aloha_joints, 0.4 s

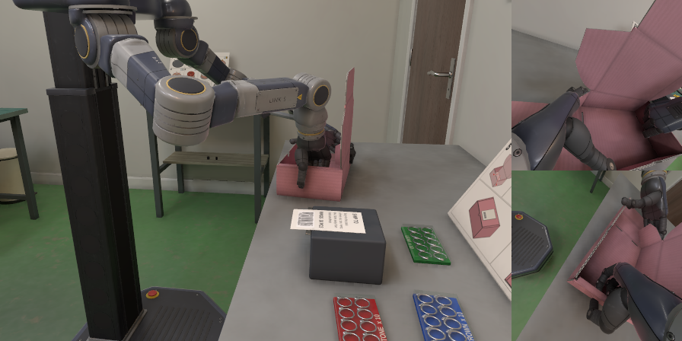R joints 36 69 -88 82 79 -75 -38, 482 -125 819, -3 -34 -94, 12 93 -34, 2, tips 19 31 108, 21 52 102, 6 45 63, -10 44 55, -22 42 51. L joints 60 59 -100 86 108 -30 21, 521 79 853, -14 -86 -49, -99 8 14, 96, tips 24 37 106, 21 -130 107, 4 -131 108, -13 -131 105, -31 -125 83. Torso joints 534. Base. Camera 509 -1001 1158, -15 94 -32, 99 16 -1
[1.041, 1.028, -1.739, 1.497, 1.882, -0.517, 0.363, 1.00, 0.024, 0.037, 0.106, 0.021, -0.130, 0.107, 0.004, -0.131, 0.108, -0.013, -0.131, 0.105, -0.031, -0.125, 0.083, 0.632, 1.211, -1.532, 1.438, 1.383, -1.314, -0.667, 0.02, 0.019, 0.031, 0.108, 0.021, 0.052, 0.102, 0.006, 0.045, 0.063, -0.010, 0.044, 0.055, -0.022, 0.042, 0.051, 0.534, 0.000, 0.000, 0.000]

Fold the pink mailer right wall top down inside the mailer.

[1.057, 0.976, -1.743, 1.489, 1.870, -0.498, 0.287, 1.00, -0.001, 0.026, 0.112, 0.020, -0.126, 0.109, 0.005, -0.127, 0.110, -0.013, -0.131, 0.105, -0.031, -0.126, 0.083, 0.589, 1.215, -1.561, 1.406, 1.348, -1.336, -0.615, 0.00, 0.020, 0.050, 0.096, 0.020, 0.047, 0.102, 0.006, 0.045, 0.064, -0.010, 0.043, 0.055, -0.022, 0.042, 0.052, 0.532, 0.000, 0.000, 0.000]
